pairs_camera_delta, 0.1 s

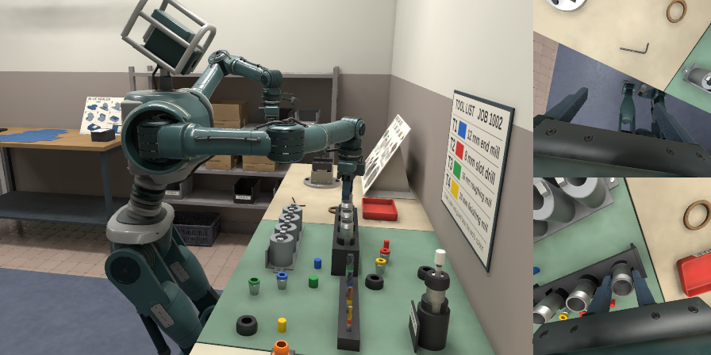R 236 63 1250, -1 96 28, 35 -26 90, 33. L 17 -136 1512, 0 96 27, 3 27 -96, 110. Base. Camera 512, 0 -96 -27

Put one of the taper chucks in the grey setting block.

R: position x=+0 y=+0 z=+0 grip=-33 | base forward=+0 left=+0 turn_left=+0.0
